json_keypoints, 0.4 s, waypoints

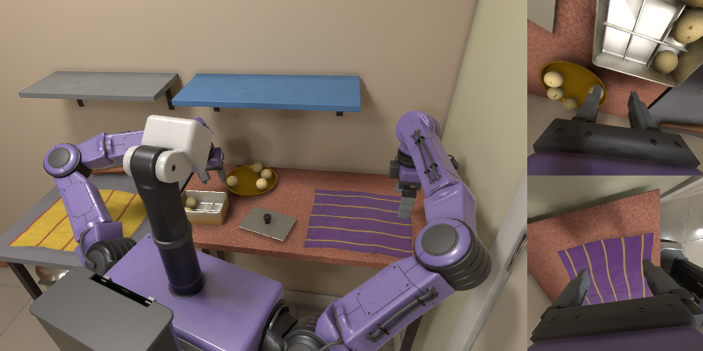R 537 -314 909, 0 0 -100, -97 -24 0, 94. L 462 232 876, 32 9 -94, -40 92 -5, 49. Base. Camera -252 -359 1536, 70 40 -59, 46 -89 -6
{"right": {"points": [537.7, -313.8, 1028.8, 592.6, -300.3, 908.6, 482.0, -328.0, 909.0]}, "left": {"points": [423.1, 221.0, 989.2, 448.3, 263.4, 874.6, 475.6, 200.5, 877.9]}, "base": [0.0, 0.0, 0.000]}

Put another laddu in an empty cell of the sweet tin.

{"right": {"points": [537.8, -314.1, 1028.7, 592.6, -300.5, 908.4, 482.0, -328.2, 908.9]}, "left": {"points": [561.2, 153.3, 974.2, 604.9, 200.6, 867.3, 634.9, 139.3, 874.5]}}
